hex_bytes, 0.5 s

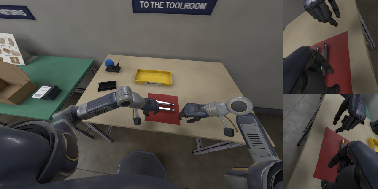R 238 503 205, -6 100 2, -95 -6 32, 15, tips 15 26 124, 15 68 125, 6 44 74, -10 40 66, -21 39 60. L 55 513 244, 6 100 2, -97 6 -25, 13, tips 15 -27 124, 16 -66 125, 6 -43 74, -10 -40 66, -21 -39 59. Base. Head 9 53. Camera 568, 0 80 60, 100 0 0

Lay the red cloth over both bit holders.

84E9298D6800800800D728008008008008008008008008008008008008008008008628AA83580181EAA2D658008008007F47FD7FE800800800800800800800800800800800800800800
